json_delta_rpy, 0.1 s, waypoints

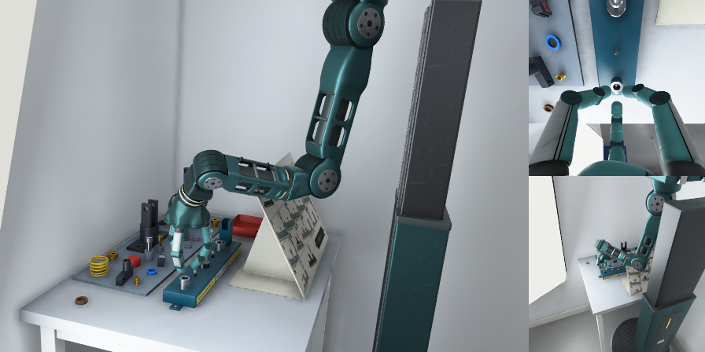R 372 181 92, 0 0 -100, -86 50 0, 20, tips 0 -18 152, 16 9 153, -16 9 152. Base. Camera -20 1106 563, 23 -94 -25, -96 -26 8

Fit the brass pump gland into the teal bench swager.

{"arm": {"position": {"x": -0.1, "y": -0.1, "z": 2.7}, "rotation": {"roll": -0.1, "pitch": 0.1, "yaw": 0.0}, "thumb": {"thumb_x": 0.0, "thumb_y": -0.4, "thumb_z": 0.0}, "index": {"index_x": 0.7, "index_y": 0.5, "index_z": 0.0}, "middle": {"middle_x": -0.1, "middle_y": 0.1, "middle_z": 0.0}}, "base": {"forward": 0.0, "left": 0.0, "turn_left": 0.1}}
